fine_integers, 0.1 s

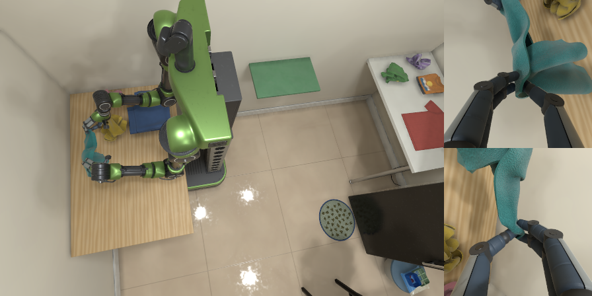R 582 -60 286, 78 37 -50, 46 21 86, 0, tips 0 -8 145, 12 6 147, -12 4 146. L 582 127 291, 67 -55 -50, -38 32 -87, 0, tips 0 8 147, 12 -6 148, -12 -9 149. Base. Camera 57 497 1524, -13 -27 -95, -98 17 9
58234,-5965,28584,12569,19735,11361,0,0,-804,14479,1151,634,14699,-1152,434,14608,58174,12690,29099,-10224,21752,-12559,0,0,751,14660,1151,-614,14778,-1152,-883,14855,0,0,0

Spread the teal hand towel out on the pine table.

58285,-6059,28555,12553,19738,11354,0,0,2281,12441,1151,-2023,13209,-1151,-1918,13193,58226,12607,29090,-10225,21747,-12556,0,0,26,14343,1151,-132,14568,-1151,-25,14539,-163,205,2
